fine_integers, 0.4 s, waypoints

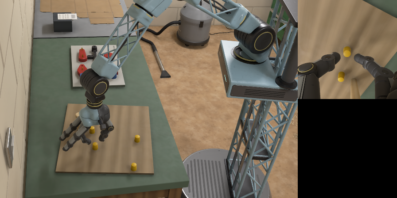R 699 386 926, -1 0 -100, 91 41 -1, 31, tips 0 -29 175, 30 125 157, 0 26 178, -30 125 157. Base. Camera 540 1535 2031, -3 -79 -61, -100 -3 9
69877,38638,92605,-16953,-26362,82,3142,0,-2864,17542,3034,12452,15703,0,2608,17769,-3034,12454,15717,0,0,0

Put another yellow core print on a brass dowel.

69875,38581,90504,-16950,-26364,71,3155,0,-2877,17535,3034,12478,15748,0,2618,17763,-3034,12392,15747,21,0,3
